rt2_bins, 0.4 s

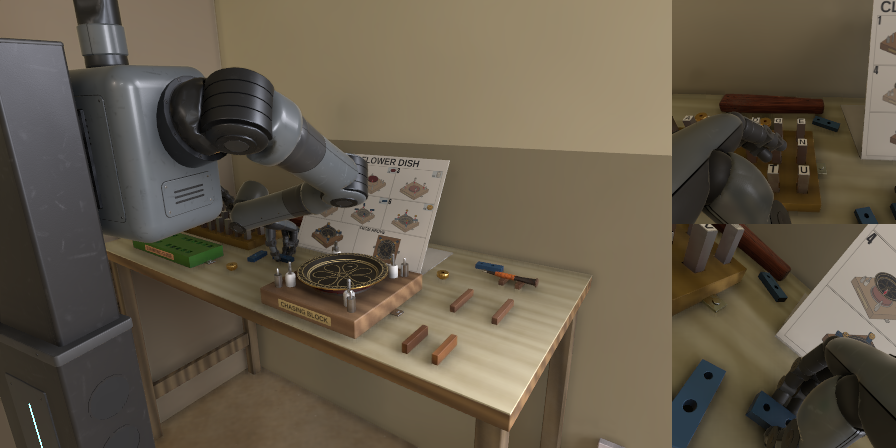R 544 77 17, 1 0 -100, 99 -14 1, 19, tips 17 30 123, 25 66 124, 6 65 124, -13 40 60. L 530 283 142, 5 -57 -82, -98 -18 6, 96, tips 17 13 122, 29 -106 123, 6 -107 125, -13 -40 67. Base. Camera -411 -659 469, 83 48 -29, 49 -87 -4

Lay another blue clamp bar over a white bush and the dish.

0 128 128 139 128 128 128 244 128 128 128 128 128 128 128 128 128 128 129 127 128 123 125 133 124 110 19 128 121 130 127 138 129 128 135 128 128 128 128 128 128 128
